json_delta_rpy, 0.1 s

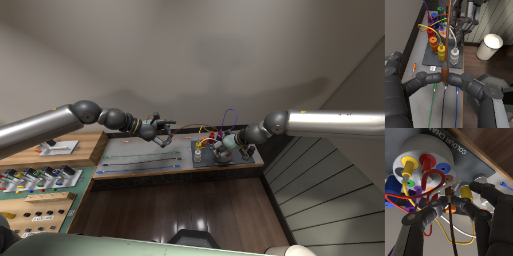R 537 -100 962, 32 41 -86, -76 65 3, 1, tips 0 -10 145, 23 41 146, 0 9 147, -23 41 147. L 501 132 1057, 20 -76 -62, -97 -22 -6, 5, tips 0 6 129, 23 -79 145, 0 -17 130, -23 -89 140. Base. Camera 135 7 1513, 69 6 -72, 8 -100 0

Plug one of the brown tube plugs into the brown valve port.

{"right": {"position": {"x": 0.2, "y": -0.4, "z": -1.5}}, "left": {"grip": 0.00}}
